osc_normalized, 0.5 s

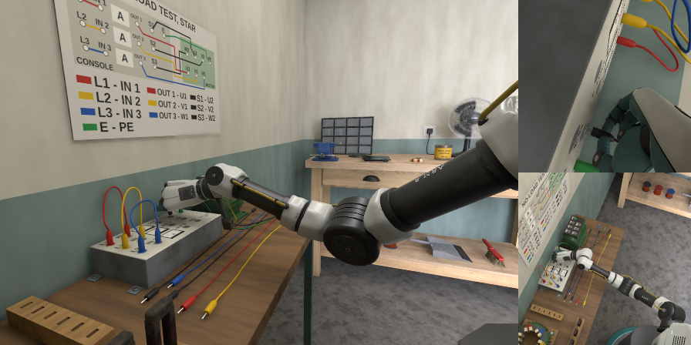R 725 -496 88, 74 -54 -41, 61 79 6, 0, tips 18 36 106, 18 56 108, 7 45 63, -10 43 56, -22 42 51. Base. Camera 291 123 306, 25 -95 -17, -97 -25 -2

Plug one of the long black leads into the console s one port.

[-0.015, 0.003, -0.004, -0.005, -0.002, 0.000, 0.95, -0.028, -0.181, 0.112, -0.040, 0.170, 0.132, 0.000, 0.000, 0.000, 0.000, 0.000, 0.000, 0.000, 0.000, 0.000, 0.000, 0.000, 0.000]
